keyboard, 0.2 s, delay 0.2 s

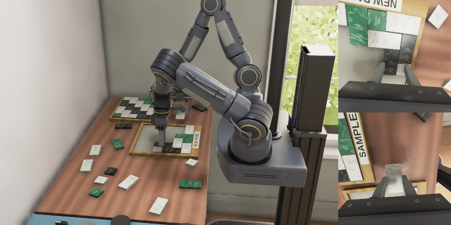R 43 802 1621, 1 100 0, 99 -1 -16, 39. L -43 818 1384, -1 99 -11, -10 -11 -99, 49. Base. Camera 864, -1 44 90, 100 2 0

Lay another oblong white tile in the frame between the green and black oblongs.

R> a10 s31 l1 x8 L> a23 r2 s45 i1 q12 j1 z3
